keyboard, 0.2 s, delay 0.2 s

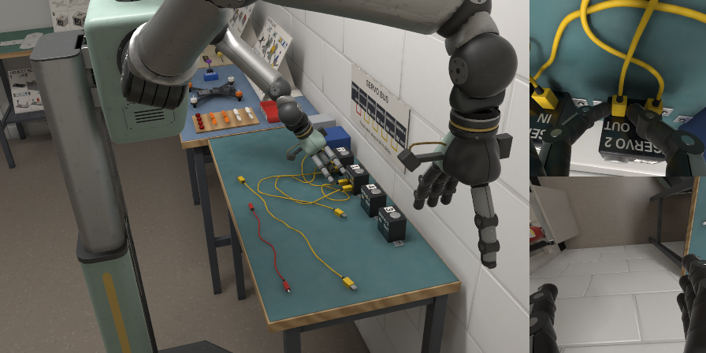R 249 456 626, 0 100 0, -23 0 97, 126, tips 0 -75 145, 23 74 147, 0 74 147, -23 74 147. L 162 851 1523, 53 85 5, -19 6 98, 15, tips 0 19 145, 23 -104 128, 0 -14 147, -23 -103 128. Base. Camera 888, -3 50 87, 100 6 0

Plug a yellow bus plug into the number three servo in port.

L> a6 r6 s22 e7 z5 index 0 1 1 middle 0 -2 0 ring 0 0 1
